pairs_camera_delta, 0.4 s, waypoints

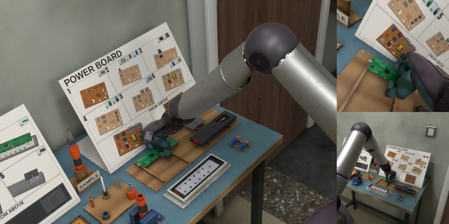R -33 122 1326, 9 79 60, -69 -38 61, 20, tips 16 22 106, 17 70 107, 6 44 71, -10 40 63, -21 40 57. Camera 903, -9 -79 -60

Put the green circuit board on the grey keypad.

position x=-2 y=-15 z=-11 grip=-2 thumb thumb_x=+0 thumb_y=+1 thumb_z=+0 index index_x=+0 index_y=-2 index_z=+0 middle middle_x=+0 middle_y=+0 middle_z=-1 ring ring_x=+0 ring_y=+1 ring_z=-1 little little_x=+0 little_y=+0 little_z=-1
